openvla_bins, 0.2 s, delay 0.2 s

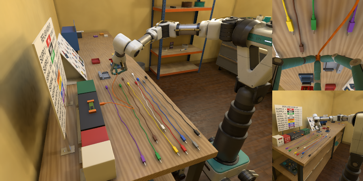R -132 -121 1117, -19 45 87, -95 -29 -6, 5, tips 0 -11 198, 10 7 199, -4 2 197. Base. Camera 567, 0 -85 -53

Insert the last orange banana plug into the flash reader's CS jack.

129 131 113 132 102 116 0 128 128 128 128 128 128 128 128 128 128 128 128
